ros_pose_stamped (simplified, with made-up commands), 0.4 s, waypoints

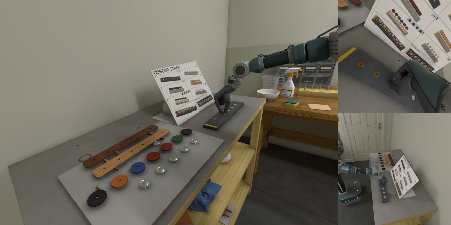R 417 -595 33, -15 3 -99, 97 -21 -16, 0, tips 15 38 124, 16 56 125, 6 44 66, -10 41 60, -21 41 54. Base. Camera 283 194 352, 47 -80 -37, -88 -47 -9
pose: {position: {x: 0.4167, y: -0.5947, z: 0.0333}, orientation: {x: -0.776, y: -0.626, z: 0.049, w: 0.061}}
gripper: {position: 0.0000}
thumb: {thumb_x: 0.0150, thumb_y: 0.0375, thumb_z: 0.1240}
index: {index_x: 0.0161, index_y: 0.0557, index_z: 0.1251}
middle: {middle_x: 0.0060, middle_y: 0.0439, middle_z: 0.0664}
ring: {ring_x: -0.0096, ring_y: 0.0410, ring_z: 0.0597}
little: {little_x: -0.0213, little_y: 0.0406, little_z: 0.0541}
base: {forward: 0.0000, left: 0.0000, turn_left: 0.000}

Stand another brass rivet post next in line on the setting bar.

pose: {position: {x: 0.4168, y: -0.5946, z: 0.0332}, orientation: {x: -0.776, y: -0.626, z: 0.049, w: 0.061}}
gripper: {position: 0.0023}
thumb: {thumb_x: 0.0150, thumb_y: 0.0338, thumb_z: 0.1240}
index: {index_x: 0.0152, index_y: 0.0596, index_z: 0.1250}
middle: {middle_x: 0.0059, middle_y: 0.0439, middle_z: 0.0670}
ring: {ring_x: -0.0097, ring_y: 0.0406, ring_z: 0.0598}
little: {little_x: -0.0207, little_y: 0.0404, little_z: 0.0545}
